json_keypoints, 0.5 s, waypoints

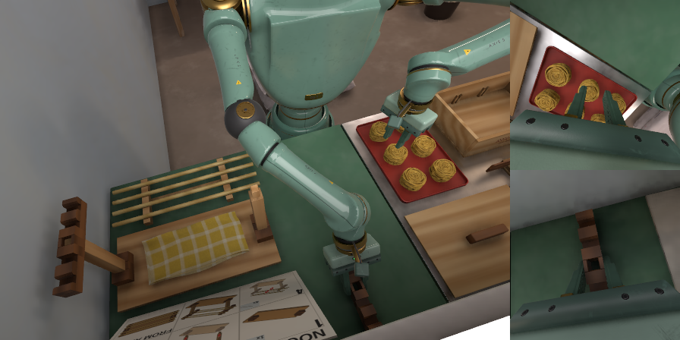R 731 -41 19, 56 8 -83, 14 -99 0, 30. L 407 149 117, 2 -1 -100, -90 -43 -1, 30. Base. Camera 825 -229 731, -54 0 -84, 13 99 -9
{"right": {"points": [664.3, -51.4, 118.0, 727.8, -16.9, 19.0, 734.8, -66.1, 18.8]}, "left": {"points": [404.3, 150.4, 237.0, 383.8, 138.3, 116.7, 429.3, 160.1, 117.4]}, "base": [0.0, 0.0, 0.000]}

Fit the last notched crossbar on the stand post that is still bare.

{"right": {"points": [653.5, -59.4, 198.3, 718.7, -40.1, 98.9, 721.4, -59.9, 98.9]}, "left": {"points": [403.8, 150.1, 236.7, 383.5, 138.3, 116.3, 429.0, 160.0, 117.1]}, "base": [0.1, -0.1, 0.001]}
